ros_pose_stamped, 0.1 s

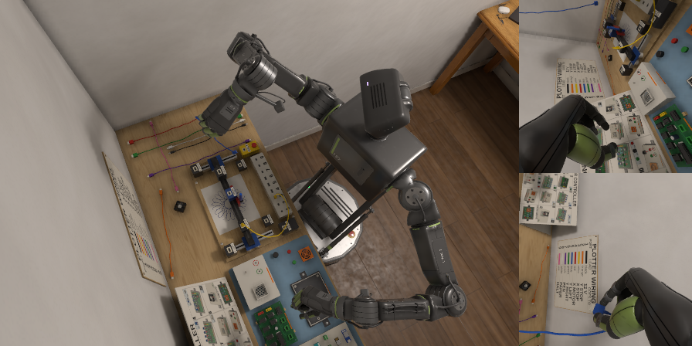R 453 -281 556, 30 -53 -79, 87 49 0, 5, tips 16 32 125, 16 58 125, 7 45 63, -10 43 56, -22 41 51. L 533 247 246, 67 0 -74, 0 100 0, 12, tips 15 -28 124, 15 -66 126, 7 -43 74, -10 -40 66, -21 -39 60. Base. Camera 675 174 1424, -26 -28 -92, -78 63 3
right_pose: {position: {x: 0.4529, y: -0.2812, z: 0.5564}, orientation: {x: 0.480, y: 0.816, z: -0.161, w: 0.278}}
right_gripper: {position: 0.0049}
right_thumb: {thumb_x: 0.0164, thumb_y: 0.0316, thumb_z: 0.1245}
right_index: {index_x: 0.0159, index_y: 0.0583, index_z: 0.1255}
right_middle: {middle_x: 0.0068, middle_y: 0.0449, middle_z: 0.0634}
right_ring: {ring_x: -0.0104, ring_y: 0.0427, ring_z: 0.0565}
right_little: {little_x: -0.0218, little_y: 0.0414, little_z: 0.0512}
left_pose: {position: {x: 0.5327, y: 0.2472, z: 0.2457}, orientation: {x: 0.000, y: 0.934, z: 0.000, w: 0.359}}
left_gripper: {position: 0.0118}
left_thumb: {thumb_x: 0.0150, thumb_y: -0.0277, thumb_z: 0.1243}
left_index: {index_x: 0.0148, index_y: -0.0658, index_z: 0.1258}
left_middle: {middle_x: 0.0066, middle_y: -0.0431, middle_z: 0.0741}
left_ring: {ring_x: -0.0098, ring_y: -0.0403, ring_z: 0.0662}
left_little: {little_x: -0.0210, little_y: -0.0394, little_z: 0.0596}
base: {forward: 0.0000, left: 0.0000, turn_left: 0.000}

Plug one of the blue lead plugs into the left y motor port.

right_pose: {position: {x: 0.4638, y: -0.2137, z: 0.5689}, orientation: {x: 0.375, y: 0.862, z: -0.134, w: 0.315}}
right_gripper: {position: 0.0000}
right_thumb: {thumb_x: 0.0174, thumb_y: 0.0464, thumb_z: 0.1204}
right_index: {index_x: 0.0180, index_y: 0.0432, index_z: 0.1205}
right_middle: {middle_x: 0.0067, middle_y: 0.0449, middle_z: 0.0631}
right_ring: {ring_x: -0.0107, ring_y: 0.0429, ring_z: 0.0562}
right_little: {little_x: -0.0215, little_y: 0.0414, little_z: 0.0509}
left_pose: {position: {x: 0.5328, y: 0.2472, z: 0.2455}, orientation: {x: 0.000, y: 0.934, z: 0.000, w: 0.359}}
left_gripper: {position: 0.0115}
left_index: {index_x: 0.0151, index_y: -0.0661, index_z: 0.1259}
left_middle: {middle_x: 0.0065, middle_y: -0.0439, middle_z: 0.0735}
left_little: {little_x: -0.0215, little_y: -0.0393, little_z: 0.0590}
